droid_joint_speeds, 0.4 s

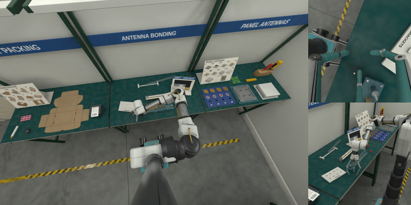R joints 76 14 -113 108 70 -58 108, 398 131 24, -8 20 -98, 99 -13 -11, 69, tips 0 -41 199, 35 21 199, -36 20 200. Torso joints 458. Base. Camera 39 -14 1160, 41 -6 -91, -16 -99 0

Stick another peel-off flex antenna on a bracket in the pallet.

[0.06, -0.05, -0.03, -0.03, 0.19, -0.03, -0.68, 0.60, 0.000, 0.000, 0.000, 0.000, 0.000, 0.000, 0.000, 0.000, 0.000, 0.000, 0.000, 0.000, 0.000]
